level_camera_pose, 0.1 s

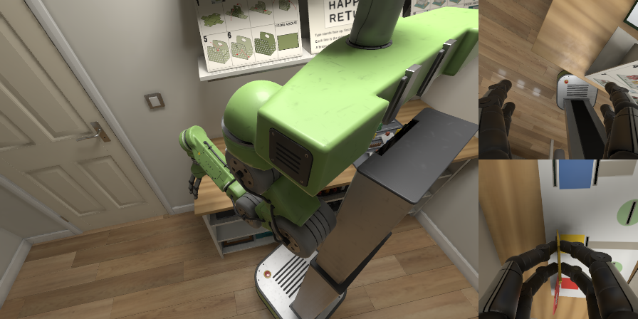R -3 863 976, -15 99 6, 24 9 -97, 0, tips 18 -6 146, 18 7 146, -18 7 146, -18 -6 146. L -200 713 542, 0 100 0, 79 0 62, 126, tips 18 74 147, 18 -74 147, -18 -74 147, -18 74 147. Base. Camera 932, -7 73 68, 100 10 0
R499716494485599506524509403000t500500500i500500500m500500500r500500500 L450678386500600500579500562126t500500500i500500500m500500500r500500500 B500500500

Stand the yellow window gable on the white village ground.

R499716495490599503524506403000t500512494i500482491m500482491r500518491
